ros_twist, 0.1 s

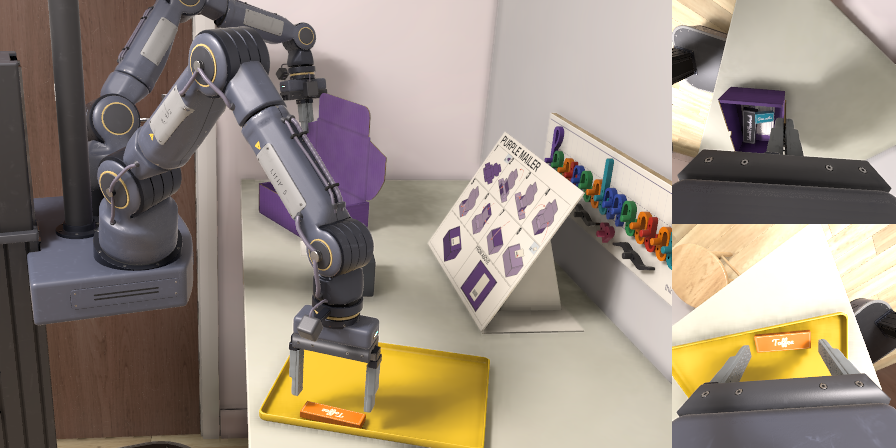R 251 -641 896, 0 0 -100, -75 66 0, 97. L 556 304 1038, 4 -26 -97, 98 20 -1, 2. Base. Camera -141 -1544 1518, 37 86 -35, 93 -38 4

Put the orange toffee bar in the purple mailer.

right_twist: {linear: {x: -0.005, y: -0.006, z: -0.068}, angular: {x: 0.00, y: 0.00, z: 0.00}}
right_gripper: {position: 0.097}
left_twist: {linear: {x: 0.000, y: 0.000, z: 0.000}, angular: {x: 0.00, y: 0.00, z: 0.00}}
left_gripper: {position: 0.003}
cmd_vel: {linear: {x: 0.000, y: 0.000}, angular: {z: 0.00}}
